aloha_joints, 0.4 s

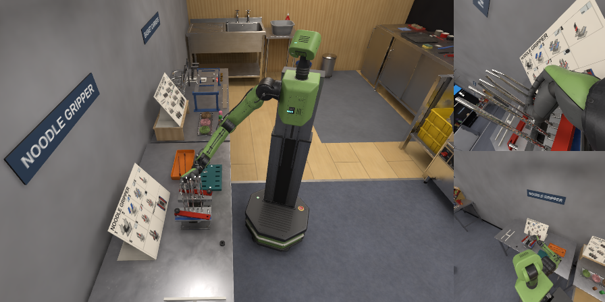R joints -1 39 75 7 124, 578 -435 983, 83 53 -16, 53 -84 0, 0, tips 18 38 107, 19 53 108, 7 45 64, -11 43 57. Torso joints 806. Base. Camera 1309 45 1973, -71 -26 -65, -33 95 -2
[-0.022, 0.687, 1.302, 0.131, 2.164, 0.00, 0.018, 0.038, 0.107, 0.019, 0.053, 0.108, 0.007, 0.045, 0.064, -0.011, 0.043, 0.057, 0.806, 0.000, 0.000, 0.000]

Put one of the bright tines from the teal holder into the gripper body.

[-0.040, 0.700, 1.312, 0.124, 2.168, 0.00, 0.019, 0.041, 0.105, 0.019, 0.049, 0.106, 0.007, 0.044, 0.064, -0.011, 0.043, 0.057, 0.806, 0.000, 0.000, 0.000]
